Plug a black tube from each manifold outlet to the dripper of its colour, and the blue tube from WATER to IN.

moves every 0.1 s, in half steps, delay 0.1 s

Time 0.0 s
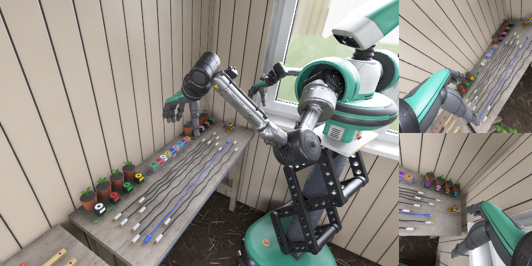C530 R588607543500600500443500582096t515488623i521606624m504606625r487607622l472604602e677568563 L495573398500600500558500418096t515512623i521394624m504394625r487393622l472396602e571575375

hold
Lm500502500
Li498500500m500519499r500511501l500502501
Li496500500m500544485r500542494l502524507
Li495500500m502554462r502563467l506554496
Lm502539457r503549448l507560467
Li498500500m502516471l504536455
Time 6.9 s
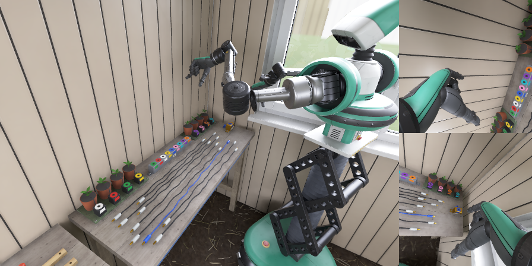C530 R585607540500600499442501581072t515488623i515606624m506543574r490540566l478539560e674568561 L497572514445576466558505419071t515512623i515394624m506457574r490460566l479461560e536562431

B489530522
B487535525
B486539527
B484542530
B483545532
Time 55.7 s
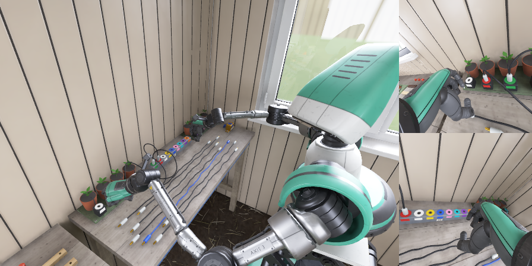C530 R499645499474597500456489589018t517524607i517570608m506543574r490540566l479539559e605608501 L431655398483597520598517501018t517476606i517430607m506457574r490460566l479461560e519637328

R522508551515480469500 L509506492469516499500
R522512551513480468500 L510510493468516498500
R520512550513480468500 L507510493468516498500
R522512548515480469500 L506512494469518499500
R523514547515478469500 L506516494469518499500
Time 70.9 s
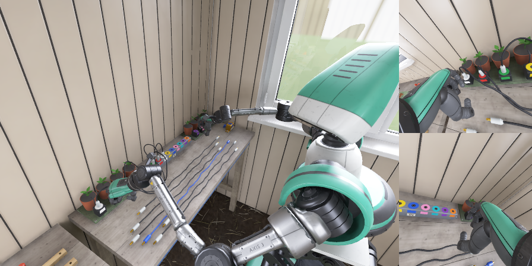C530 R512646518482598512448480583018t516523607i517570608m506543574r490540567l479539559e618605506 L435655399488599509599513491018t517477606i517430608m507457574r490460566l479461559e518635328

R531514559516482468500 L525512515465520501500
R531514559515480469500e510486504 L525516515465520501500
R533518557515480469500 L525516515466520499500e491490514
R536522557515482466500 L527520513466520499500
R536526554515482466500 L524520513466520502500
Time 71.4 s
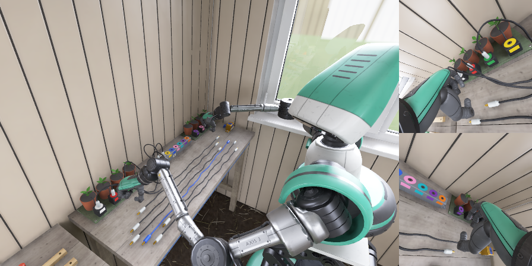C530 R523650535510596526429489569018t516523607i517570608m506543574r490540567l479539559e621602507 L441659402485596478595507469018t517477606i517430608m507457574r490460566l479461559e515632333

R537534553516482468500 L525524515466520502500
R540542553516482468500 L524522513465520501500
R544554552516482468500 L522524515466520499500
R546560547515482469500 L522524515466520499500
R540558539512484472500 L520520512470516501500
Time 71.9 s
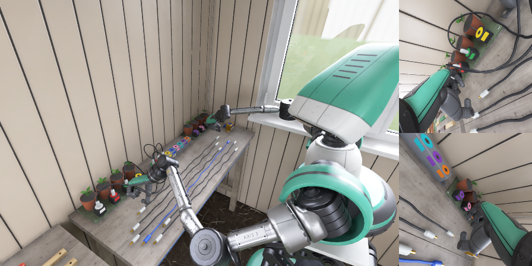C530 R534661548531586541417503556018t516523607i517570608m506543574r490540567l479539559e623604507 L447665404478586453587496452018t517477606i517430608m507457574r490460566l479461559e515632338

R532544530510488479500 L517514509479514501500
R518526516506492489500 L510508504489508500500
hold
hold
hold
hold
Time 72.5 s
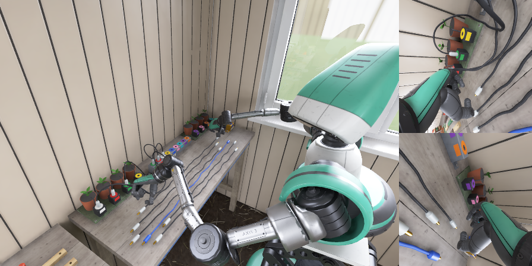C530 R538667553536581547415509551018t516523607i517570608m506543574r490540567l479539559e624606507 L449667406475581447584491447018t517477606i517430608m507457574r490460566l479461559e515632340

hold
L501500501
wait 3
R496518496t501505500i501495500e490500498 L503518506t500495500i501505500
R493536490 L507536510
R490550487i501495500 L508554514
R492552489 L507554513499500501500t500498500i500502500
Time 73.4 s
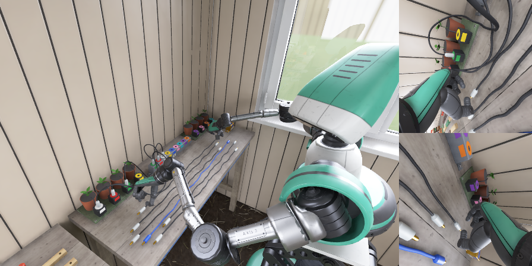C530 R537672551536581547415509551012t517527607i518566608m506543574r490540567l479539559e622606507 L450671407475581447584491447012t517473606i518434608m507457574r490460566l479461559e515633341

R494544491t500501500 L506544509
R499528496t500502498i500495498m500500499r500501499 L504528504t500498499i501505498m500500499
R501512499t500500499i499500500m500501500 L501514499t501500500i500500499m499500500
Li500499500
Rt500500501i500502501m500500501 Lt500500501i500498502m500500501
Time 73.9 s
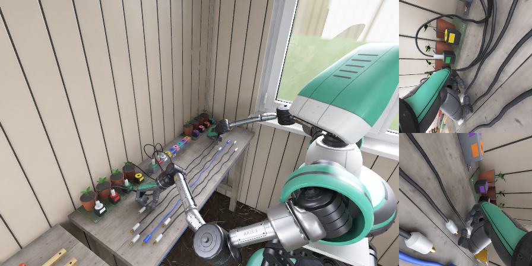C530 R536679550536581547415508552009t517529606i518564607m506544574r490541566l479539559e620610506 L451679408474580446585492447009t518471606i518437606m506457574r490460566l479461559e517636343

R500508500t500502501i500498501 Lt500498500i500501501
Rt500504501i500496501 Lt499495500i500503501
Rt500505500 Li500504501
Ri500495501 Lt500496500
Li500504501
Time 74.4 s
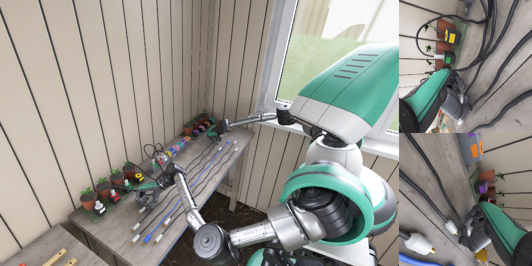C530 R536679550536581547415508552004t517534607i518562608m506543574r490541566l479539559e620610506 L451678409474580447585493447004t517466606i518438607m506457574r490460566l479461559e517636343

R504508499t500502500i501495500 Li500504501
Ri501495500 Lt500499500i500505501
Rt500502500i501495500 Lt500498500i501505500
Rt500502500i500495500 Lt500498500i501505500
Rt500502500i500495500 Lt500498500i501505500
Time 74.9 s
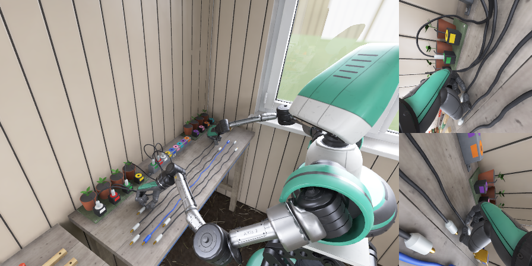C530 R536679550536581547415508551000t517537607i519557608m506543574r490541566l479539559e620610506 L451678409474580447585493447000t518464607i518442608m506457574r490460566l479461559e517636343

Rt500503500i500495500 Lt500498500
Rt500504500i501495500 Lt500498500i500505500
Rt500505499i501495499 Lt500496500
Rt500505499i501495499 Li501505500
Rt501506496i501493496m500500499 Lt500495499i501505499
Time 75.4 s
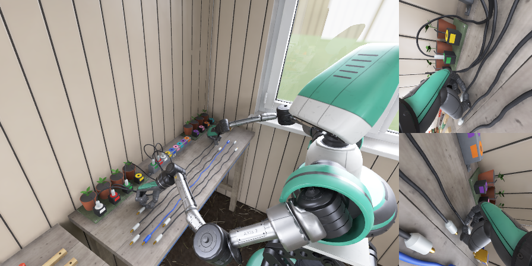C530 R536679550536581547415508551000t517539608i519554609m506543574r490541566l479539559e620610506 L451678409474580447585493447000t518461607i519445608m506457574r490460566l479461559e517636343

Rt503518487i504483488m500500497r500500498l500500498 Lt500495497i501505497
Rt504527478i506475479r500500497 Lt502483488i503516489m500500498r500500498l500499498
Rt505529476i507474477m500500497r500500497l501500497 Lt505474479i506524480m500500497r500500497l501500497
Rt505528476m500500497r500500497 Lt505472476i507527477m500500497r500500497l501499497
Rm500500497r500500497l501501498 Lm500500497r500500497l501499498
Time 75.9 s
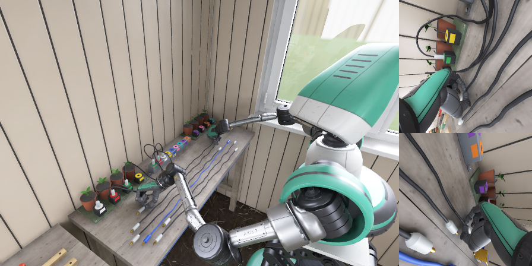C530 R536679550536581547415508551000t518541607i519554608m506543570r490541562l479539556e620610506 L451678409474580447585492447000t518459606i519446608m507457572r490460563l479461556e517636343

Rm500500497r500500497l500500498 Lm500500497r500500497l500500498
Rm500500497r500500497l500500498 Lm500500497r500500497l500500498
Rm500500497l500500498 Lm500500497r500500497l500500498
Rm500500497r500501497l500501498 Lm500500497r500499497l500499498
Rl500501498 Lm500500497l500499498
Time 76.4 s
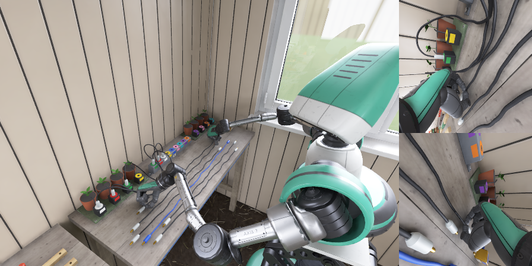C530 R536679550536581547415508551000t518541607i519554608m506543566r490540559l479540553e620610506 L451678409474580447585492447000t518459606i519445608m507457567r491460559l479460553e517636343

Rm500501498 Lm500500497l500499498
Ri507473477r499501499l500501499 Lm500499498r499499499
Rm500501499 Lm500499498l500499499
Rr500501499 Lm500499499r499499499
R503504500r500501499 L501504499m500499499r500499499
R503498500 L501498499r500498499
R503488500 L501488499
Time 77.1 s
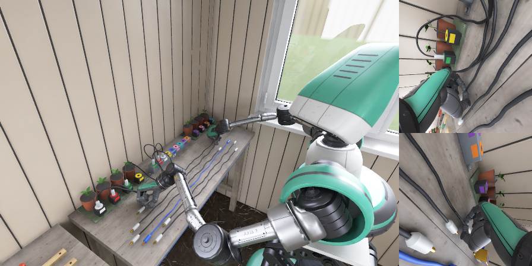C530 R536679550536581547415508551000t518541607i519554608m506545563r490542556l478542551e620610506 L451678409474580446585492447000t518459606i519445608m507455563r490458556l478458551e517636343

R501474501 L500474500
R500460500t504525480i506475481m500501499r500501499l500501499 L499460499t504476480i506525481e490482498
R501454499t503521483i505478484m500501498r500501498l500501498 L500454497t503479484i505522485m500499498r500499498l500499499e489480497
R500458500t503518487i504482488m500501498 L500458500t502483488i504518488l500499498
R501466501t502515490i503485490 L501466501t501485490i503515490l500500499
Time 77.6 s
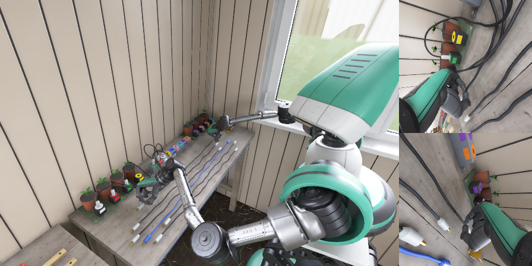C530 R536671550536581547415509551000t518540607i519554608m506546562r490543554l478543550e622607507 L451670408474580446584492447000t518459607i519446608m507454561r490456555l478457550e515633342

R500480500l500500501 L500480500t502485490m500501500r499500500
Rm500499501r500500501 Lm500501501r500500501l500501501
hold
Rl501499501 Lm500500501l501500501
Rm500500501 L500500500
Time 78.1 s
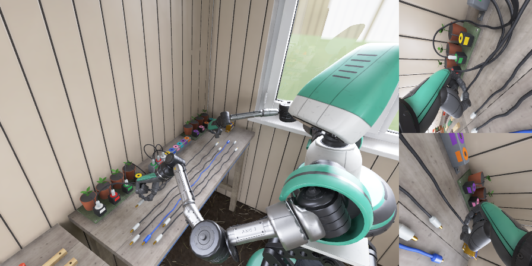C530 R536667550536581547415509551000t518540607i519554608m506545562r490543555l478542551e622606507 L451667408474580446584491447000t518460607i519446609m507455562r490456555l478458550e515632342

hold
R500496497 L500498500501498499500r500501500
R496480487497504506500 L500494503508494500500
R492460474494510514500e508482503 L498490507516492502500
R488438462488514522500 L500484511524488502500
R485424453485518528500 L500480511530484502500
R481422449484520529500t502517488i503483489 L501478513534482501500
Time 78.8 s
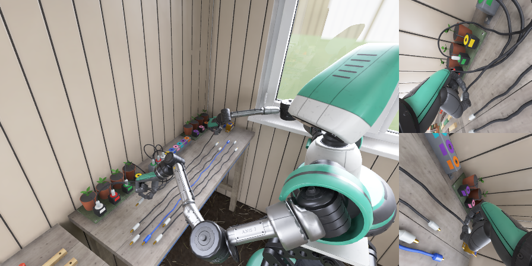C530 R535661545532585542417504556000t518540607i519554608m506545562r490543555l478542551e624603508 L451665410477585453587497451000t518460607i519446609m507455562r490457556l478458550e515632342

R478430449484520529500t503520486i504481487 L500480514534482501500
R473440451484520529500t503522483i504479484 L498478516532482502500
R468452453484520529500t503519486i504482487m500500499l500500499 L498478516532480502500
R465462453485520528500t502515489i503485490 L500478514532482502500
R464470454487520529500e487494498 L498480513532482502500
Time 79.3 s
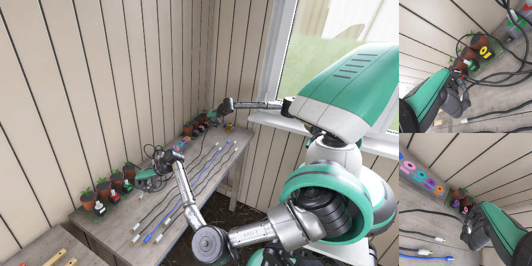C530 R527643531511597524431491571000t518540607i519554608m506545562r490543555l478542550e624600508 L451660415482596479595511469000t518460607i519446609m507455562r490457556l478458550e517635341

R463476455485520531500m500500501l500500501 L498478513532482502500
R461480457484520529500 L500480514532482502500
R460484458484520529500 L500478514532482502500
R457488458485518531500 L500478514534482501500e507508496
R457492458485518531500 L500480514534480501500e507508499
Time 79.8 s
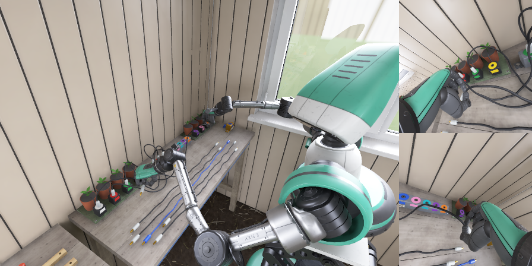C530 R516638519488599511448484584000t518540607i519553608m506545563r490543555l478542551e619601507 L450655420482598504598518489000t518460607i519446609m507455562r490457556l478458550e518638340

R457492458485520531500 L498478516534482503500
R457494458485520531500 L501480516532482502500
R455494460485520531500 L500480514532482502500
R454494458485520531500 L498480516532482502500
R455496460484520529500e468512487 L498482516532482502500
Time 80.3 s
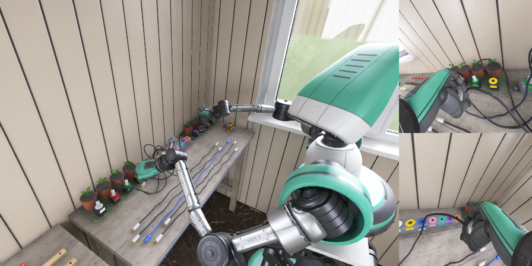C530 R504636510465594504466484592000t518540607i519553608m506545563r490543555l478542551e613604505 L450650424479594527598520509000t518460607i519446609m507455562r490457556l478458550e520641341

R455496460485518531500 L498482516532482502500
R455496460485518531500 L500486517534482501500
R453504460485520531500t502516490 L497488517534480503500
R451512464485520531500 L495494518534480503500
R450530468485520531500 L493500518532482502500
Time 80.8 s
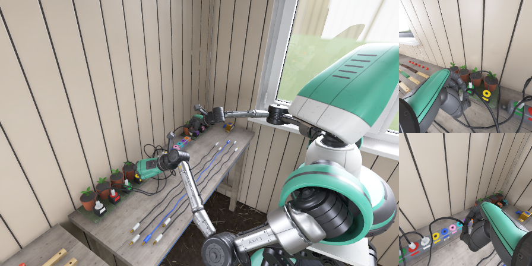C530 R492635499442581500486490598000t518540607i519553608m506545563r490543555l478542551e604609500 L449645429471582549594516530000t518460607i519446609m507455562r490457556l478458550e524645344

R450544474485518528500e465532470 L488508520534482501500
R452562482488516525500t502517488i503484489e467534468 L483526522532482502500
R458572494490514521500 L477542525530484502500
R466570499491510517500t503520486i504481487 L477552522524488502500t502483489i503517489e517514517
R474554502493506513500t503522483i504479484 L478544518517490500500e510508513
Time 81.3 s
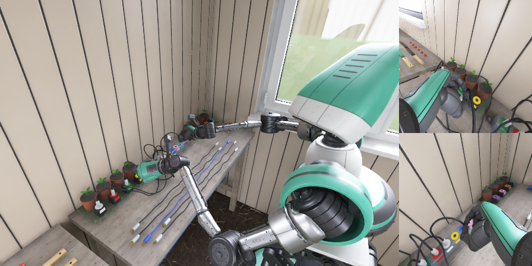C530 R479648494425566502502500600000t518540607i519553608m506545563r490543555l478542551e595618492 L445649435461566565588506547000t518460607i519446609m507455562r490457556l478458550e529650348

R487530501498504507500t504525480i505477481 L489528508508494500500t502482487i504518487e506504509
R496510499500502503500 Lt502484490i503515490
Rt503521484i504481485m500500499r499501499l500501499
R503498500t502517488i503484489m500501498
Rt502516489i503485490m500500499
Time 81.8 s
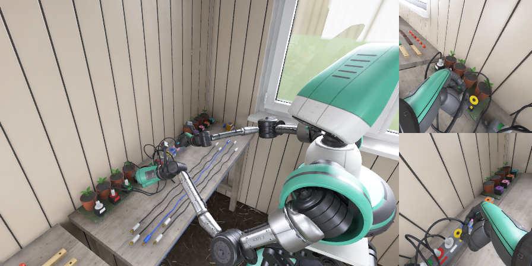C530 R475655494421562503506503600000t518540607i519553608m506545562r490543555l478542551e593622489 L442655438458560568586502551000t518460608i519446609m507455562r490457556l478458550e531651350

Rr500500501l501499500
Rm500500501 Lt502484489
Rm500500501
hold
hold
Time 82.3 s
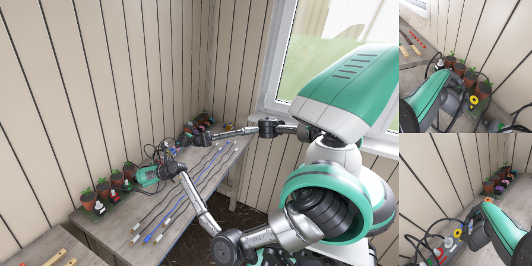C530 R475655494421562503506503600000t518540607i519553608m506545562r490544556l478542550e593622489 L442655438458560568586502551000t518460607i519446609m507455562r490457556l478458550e531651350

R487498498l500500501 L493500513509500497500
R473500498499500501500 L485500522519498493500
R460500496r500499500 L481500532524498491500
R459502498500500503500l501500500 L478498532527498491500
R460498496500500503500t502517488i503484489 L480498534527498491500e488482520
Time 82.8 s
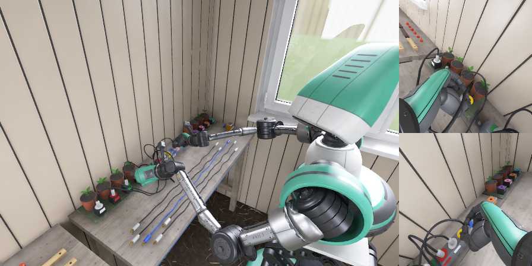C530 R469655494421561502506504600000t518540607i519553608m506545562r490543556l478542551e588621485 L439655443460553575585492552000t518460607i519446609m507455562r490457556l478458550e531650356

R468500498500500503500 L483500528523498492500e483478511
R479504501500500503500 L486504517513500496500e486484505
R490512501t502516489i503485490 L493512507
R497514503 L497514503501500499500
R499512501 L499512501
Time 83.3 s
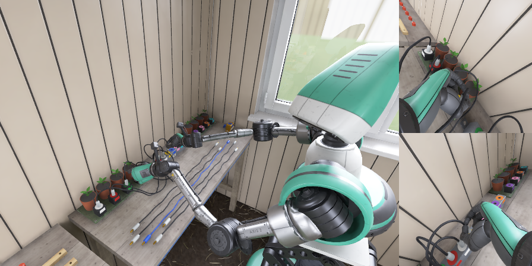C530 R463656494420560502506504600000t518540607i519553608m506545562r490543556l478542551e584621480 L436656448462545581584481550000t518460607i519446609m507455562r490457556l478458550e529647357

R500512500 L500512500
R501514499 L501516499
R500514500 L501520499t502481487i504517487
R501516501t502517488i503484489 L500524500t503479484i505520485
R500516503t503520486i504482487 L499526501t503476482i505522483
